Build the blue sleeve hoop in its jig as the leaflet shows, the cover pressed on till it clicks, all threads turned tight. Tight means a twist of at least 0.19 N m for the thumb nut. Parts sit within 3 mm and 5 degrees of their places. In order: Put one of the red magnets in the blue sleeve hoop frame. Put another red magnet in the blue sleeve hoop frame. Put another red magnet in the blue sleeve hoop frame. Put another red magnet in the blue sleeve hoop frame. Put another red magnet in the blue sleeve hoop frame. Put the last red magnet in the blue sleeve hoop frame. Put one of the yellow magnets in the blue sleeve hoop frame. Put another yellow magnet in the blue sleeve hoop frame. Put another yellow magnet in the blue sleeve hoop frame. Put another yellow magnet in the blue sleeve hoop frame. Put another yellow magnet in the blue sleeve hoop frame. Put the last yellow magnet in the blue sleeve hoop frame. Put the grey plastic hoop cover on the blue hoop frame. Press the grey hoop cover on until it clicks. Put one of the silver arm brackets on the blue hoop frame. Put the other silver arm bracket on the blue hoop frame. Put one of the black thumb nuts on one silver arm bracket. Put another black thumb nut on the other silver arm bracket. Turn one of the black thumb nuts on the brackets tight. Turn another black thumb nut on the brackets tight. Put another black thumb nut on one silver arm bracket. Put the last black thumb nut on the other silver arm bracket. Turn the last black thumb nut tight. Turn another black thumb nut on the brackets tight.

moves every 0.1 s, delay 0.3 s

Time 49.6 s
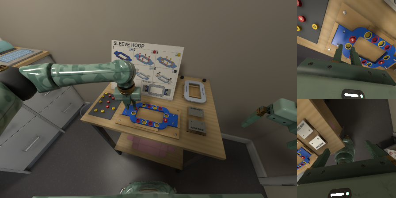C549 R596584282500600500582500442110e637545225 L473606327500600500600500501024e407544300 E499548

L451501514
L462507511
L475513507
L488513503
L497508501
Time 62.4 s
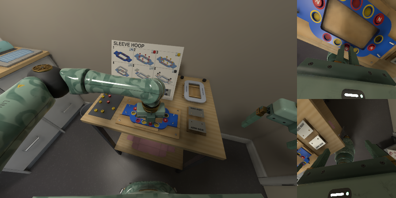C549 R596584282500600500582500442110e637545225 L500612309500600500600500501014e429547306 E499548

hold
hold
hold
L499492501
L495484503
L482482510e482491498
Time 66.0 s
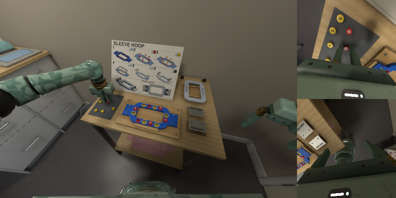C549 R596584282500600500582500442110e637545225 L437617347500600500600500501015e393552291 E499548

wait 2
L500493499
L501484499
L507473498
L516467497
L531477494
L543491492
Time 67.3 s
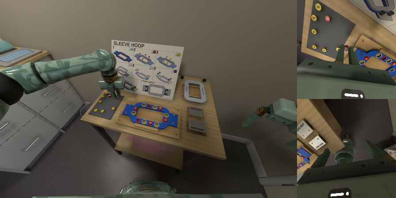C549 R596584282500600500582500442110e637545225 L457605343499600500600501501014e400544297 E499548

L550499491
L550500491
L547500491
L538504493
L526507495
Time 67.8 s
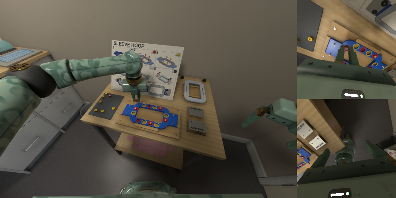C549 R596584282500600500582500442110e637545225 L484605339499600499600501501014e420544304 E499548

L513508498
L504506499
L500503499
hold
hold
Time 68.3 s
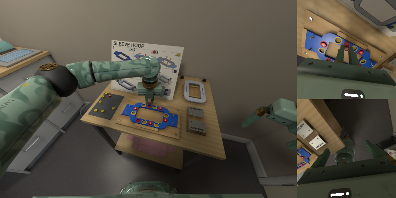C549 R596584282500600500582500442110e637545225 L499608336499600500600501501014e434546306 E499548

L500500500
L500501500
L500505500
L499509500
L499510500
L499509500
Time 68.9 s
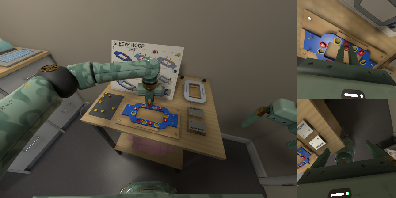C549 R596584282500600500582500442110e637545225 L499609336500600500600500501014e434546306 E499548

L500505500
L500502500501500500510
L500500499501500500506
L500500499
hold
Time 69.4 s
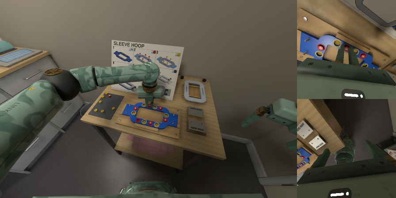C549 R596584282500600500582500442110e637545225 L499613337500600500600500501017e435549306 E499548

hold
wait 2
L499492500
L496485501
L483482506
L469484510499500500505
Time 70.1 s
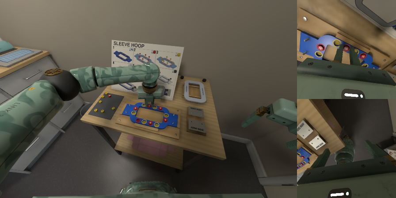C549 R596584282500600500582500442110e637545225 L499613336500600500600500501020e435549306 E499548

L458489515
L453496517
L451500517500500500500
L451500517
L450499517
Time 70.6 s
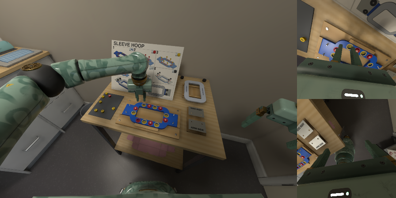C549 R596584282500600500582500442110e637545225 L485606342500600500600500501025e425545305 E499548

L451499517
L451500517
L452500517
L452500517
L455501516
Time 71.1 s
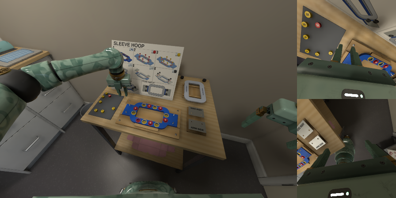C549 R596584282500600500582500442110e637545225 L459606351500600500600500501025e409546301 E499548

L466507512
L479513508
L490513504
L497508501
hold
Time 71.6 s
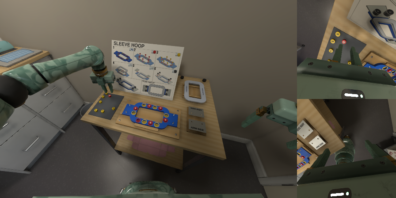C549 R596584282500600500582500442110e637545225 L437608359500600499600500501025e401548297 E499548

hold
hold
L501506499
L501513499
L501515499
L501512499
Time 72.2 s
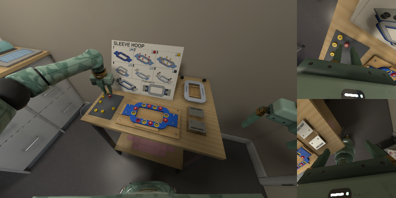C549 R596584282500600500582500442110e637545225 L435611359500600500600500501025e401550296 E499548

L500507499
hold
L500499500
L500499500500500500486
hold
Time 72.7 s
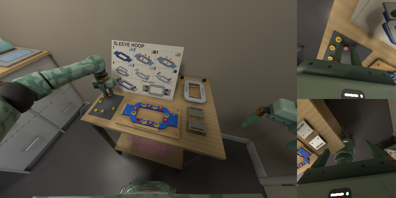C549 R596584282500600500582500442110e637545225 L436618359500600500600500501025e401553296 E499548

hold
hold
hold
L500499500500500500496
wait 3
L500492499
L501483498
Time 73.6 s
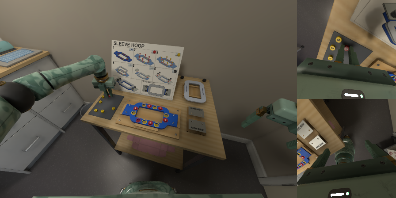C549 R596584282500600500582500442110e637545225 L436618359500600500600500501014e402553296 E499548

L506472494
L513467487
L524477476
L534491467
L539499463
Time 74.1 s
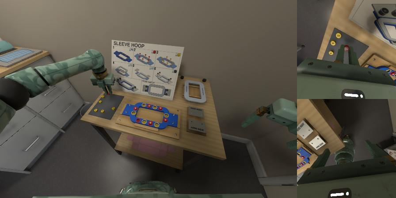C549 R596584282500600500582500442110e637545225 L438609357500600500600500501014e400550296 E499548

L540500462
L539500462
L539500462
L540500463
L540501463
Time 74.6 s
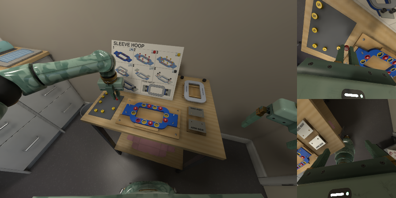C549 R596584282500600500582500442110e637545225 L456605340499600500600501501014e399545296 E499548

L539500463
L537500464
L530504471e521503508
L522508480
L512508489
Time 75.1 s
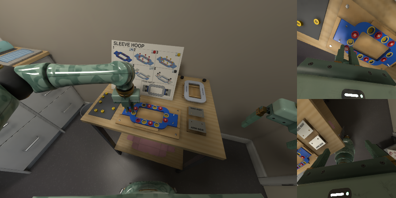C549 R596584282500600500582500442110e637545225 L477605321499600500600501501014e407543300 E499548

L504506496
L500503499
L499501500
hold
hold
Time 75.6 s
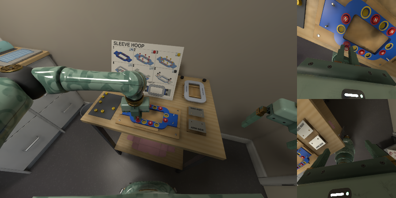C549 R596584282500600500582500442110e637545225 L485609314500600500600500501014e414545303 E499548

L500505500
L501510500
L501510499
L500508500
L500505500
L500502500500500500510
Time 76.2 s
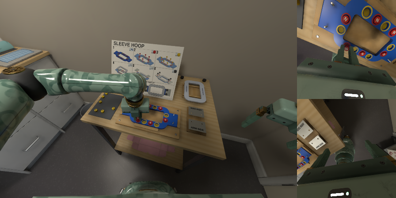C549 R596584282500600500582500442110e637545225 L485611314500600500600500501014e415546303 E499548

L500500499500500500506
L500500499
hold
hold
hold
